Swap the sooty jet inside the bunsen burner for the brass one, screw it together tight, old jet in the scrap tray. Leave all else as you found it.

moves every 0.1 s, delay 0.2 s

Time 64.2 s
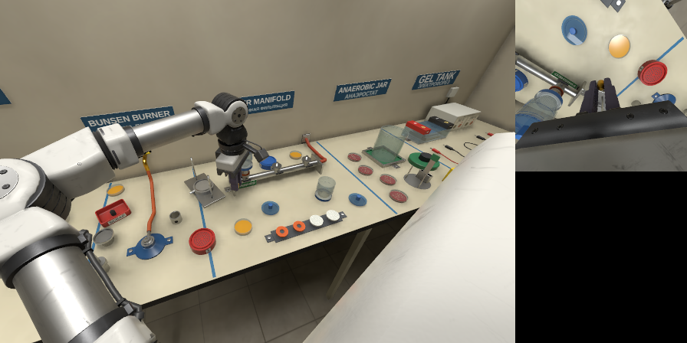C539 R479602363500600500476500403013e419546293

R447498473499480500500
R448500473499480500500
R447502473500480500500
R447504473500480500500e487503453
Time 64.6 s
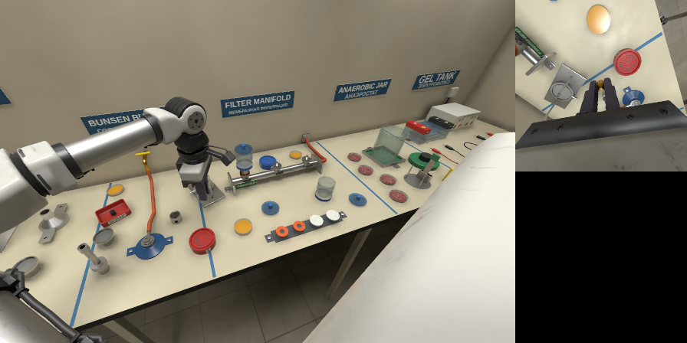C539 R458601352500600500505500400013e410544274

R447507474500480500500e490504456
R449512475499480501500e491507458
R456519477499480501500
R465526481500479500500
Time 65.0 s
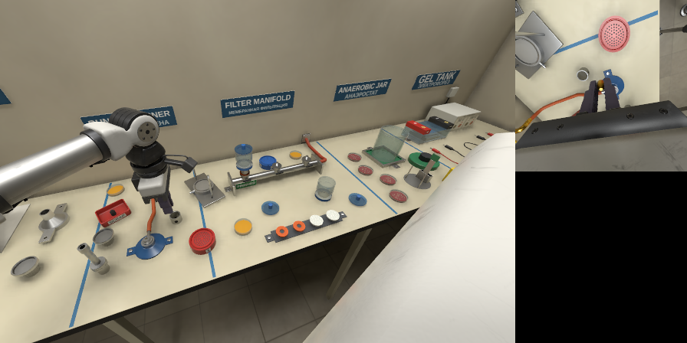C539 R438603341501600500532500405013e406546255

R478528489500479500500
R489525495500481500500
R497516499500488501500
R500506500500495500500
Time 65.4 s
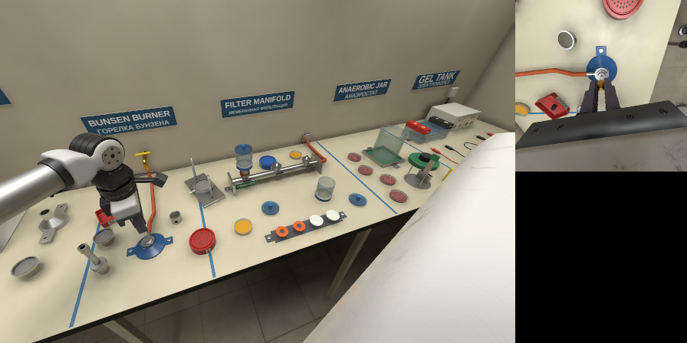C539 R426613335500600500558500418013e404549248

R501500500
hold
hold
R500505500
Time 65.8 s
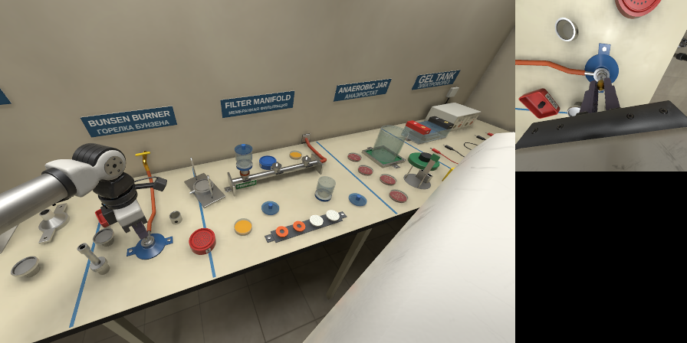C539 R425615335500600500564500423013e404550248

R500510499
R500512499
R500509500
R500507500
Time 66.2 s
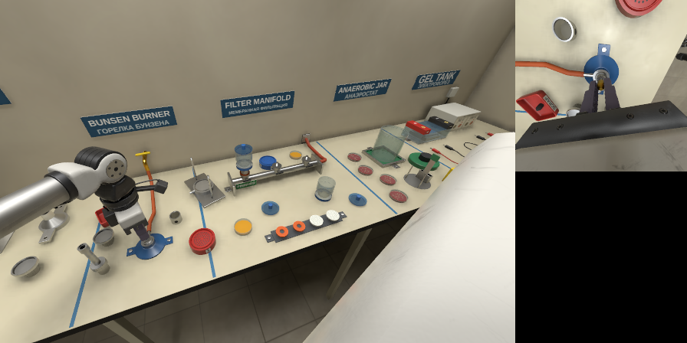C539 R425618334500600500563500423013e404551248

R500507500
R500505500
hold
hold
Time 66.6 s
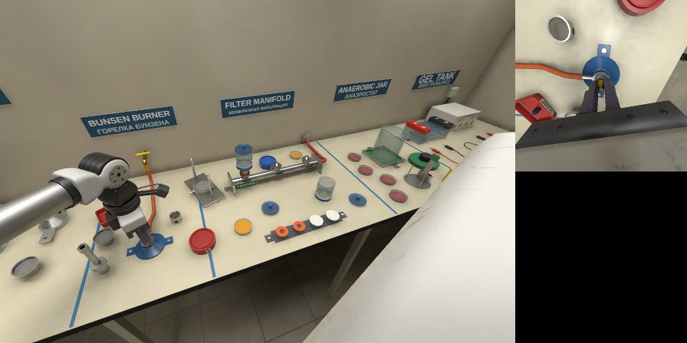C539 R425621335500600500563500423013e404552248

R500501500500500500515
hold
hold
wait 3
R500494500
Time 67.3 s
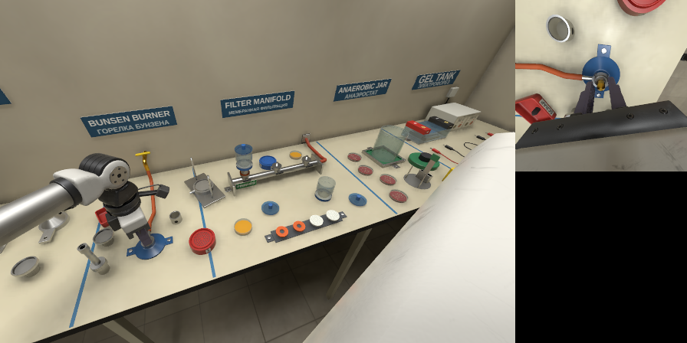C539 R425621334500600500563500423028e404552248

R500484500
R501477502
R503476506
R509484517500500500522
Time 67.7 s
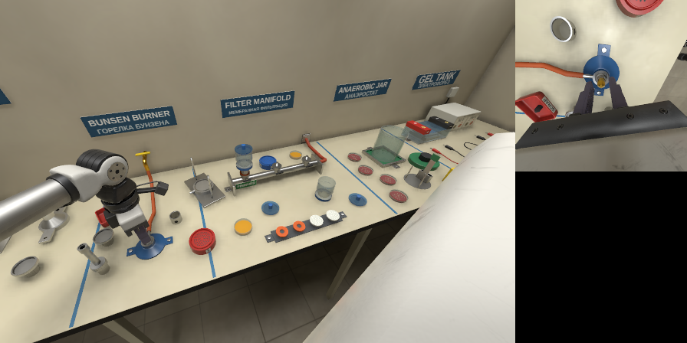C539 R425616335500600500564500423028e404550248

R517493532
R522503543
R524510547e506508553
R521515539
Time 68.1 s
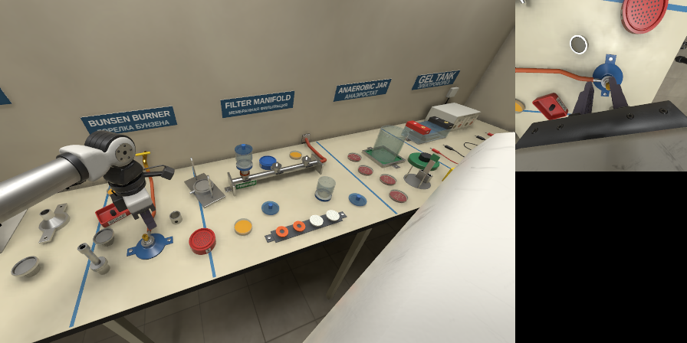C539 R431612346500600500563500423043e406548260

R514518525
R506515511500499500500
R501508504
hold
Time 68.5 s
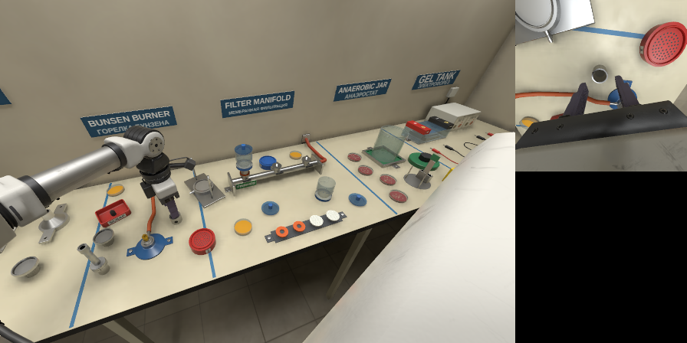C539 R437619357500600499564499423050e407552273

R500500500
hold
R500501499
R500505499
R500511499
R500516500
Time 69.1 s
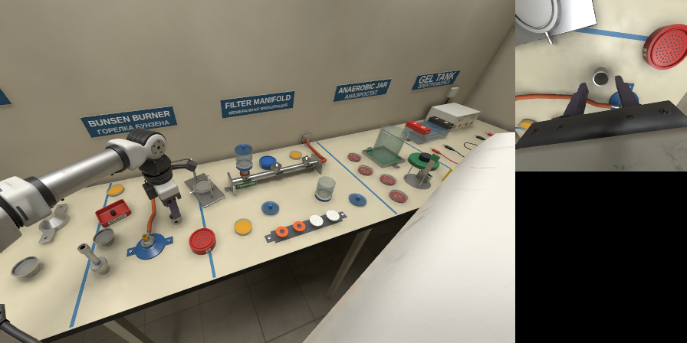C539 R437619357500600500564499423050e407552273

R500518500
R500515500
R500510500
R500505500
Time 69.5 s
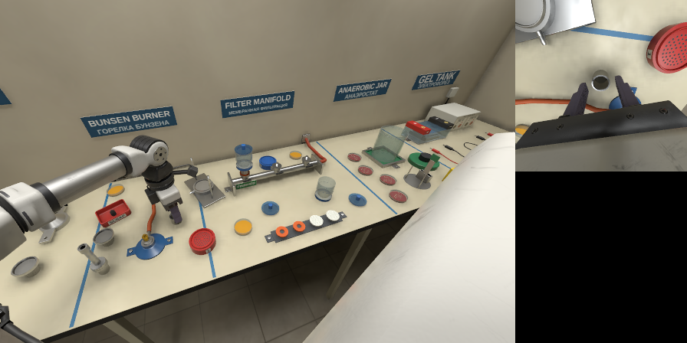C539 R437625357500600499564499423050e407555274

hold
hold
R500500500500500500472
hold
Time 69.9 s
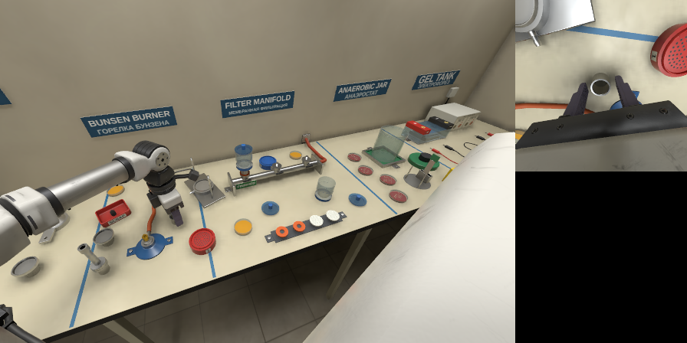C539 R437627357500600500564499423050e407556274

hold
hold
hold
hold
hold
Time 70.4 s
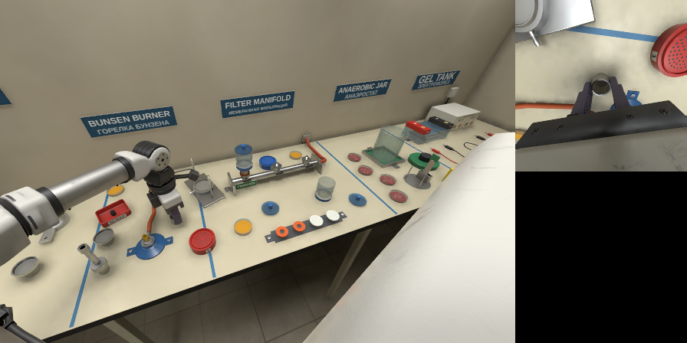C539 R437627357500600500564499423031e407556274

hold
R500491499
R498481497
R494469488
R488465478
R483465467
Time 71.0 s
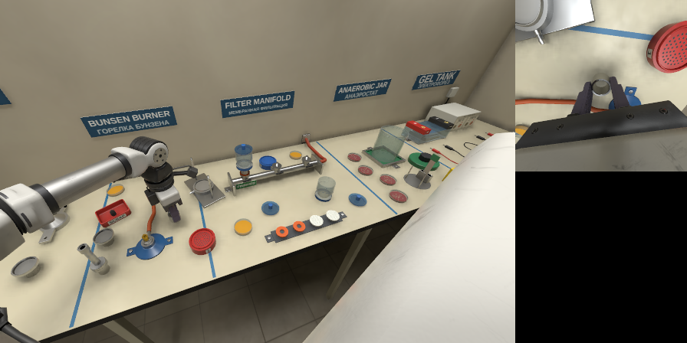C539 R436621355500600500564500423031e407552271

R480470461500500500500
R480479461e497493455
R482488465
R488500476
